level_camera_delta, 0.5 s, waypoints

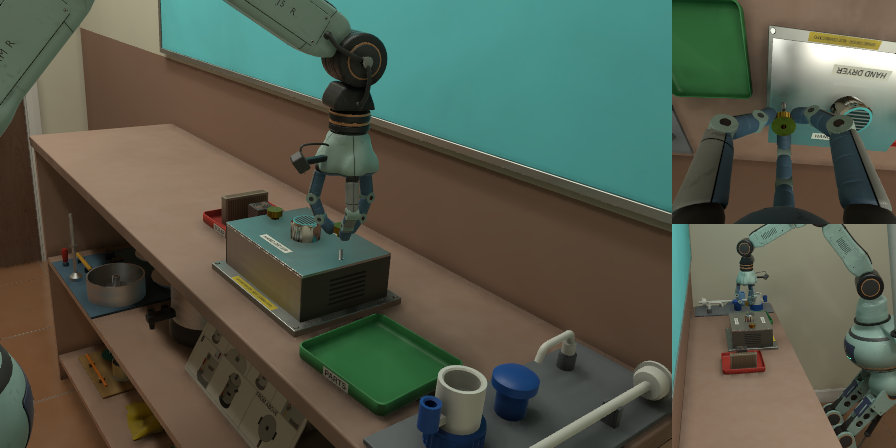R 32 359 907, 0 100 0, -21 0 98, 20, tips 0 -18 146, 15 9 146, -16 9 146. Base. Camera 502, 2 36 93, 100 -6 0

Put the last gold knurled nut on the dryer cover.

R500526500500500500485t500515493i482490489m519489489 B500500500
